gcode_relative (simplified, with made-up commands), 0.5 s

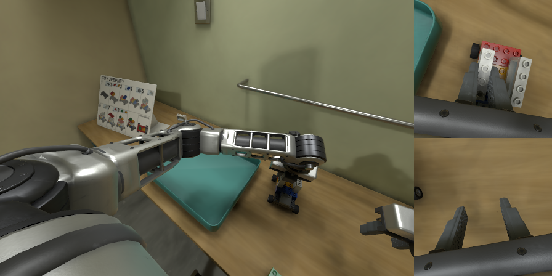R 440 -211 864, 27 4 -96, 13 -99 0, 46. L 523 12 834, 42 6 -90, 14 -99 0, 14. Base. Head 35 38. Camera 109 50 1246, 65 45 -62, 57 -82 0

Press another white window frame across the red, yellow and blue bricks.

T2 G91 G1 X-0.4 Y-0.1 Z11.3 A0.0 B0.0 C0.0 S0.2
